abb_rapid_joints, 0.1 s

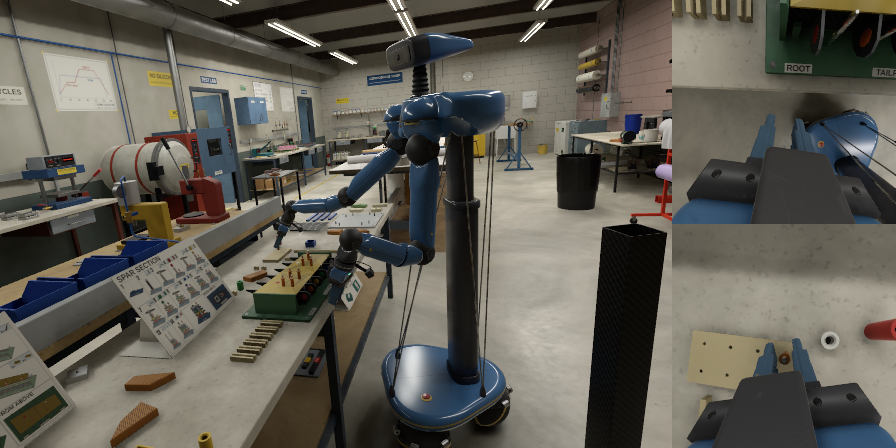R joints 24 43 44 12 -62 -27, 720 -458 822, 47 0 -88, -1 -100 0, 25. L joints 31 -2 120 17 -106 -50, 424 351 859, 31 -14 -94, -43 -90 0, 26. Torso joints 652. Base. Camera 400 1585 1434, 0 -97 -25, -100 3 -9
T_ROB_R: MoveAbsJ [24.3,42.6,44.4,12.4,-61.7,-27.3], vmax, fine, tool0;
T_ROB_R: g_MoveTo 24.6;
T_ROB_L: MoveAbsJ [31.3,-2.1,120.1,17.1,-105.9,-50.1], vmax, fine, tool0;
T_ROB_L: g_MoveTo 26.1;
Set_torso [652.1];
Set_base [0.0,0.0,0.0];

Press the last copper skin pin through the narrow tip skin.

T_ROB_R: MoveAbsJ [24.3,42.7,43.5,12.4,-61.0,-27.4], vmax, fine, tool0;
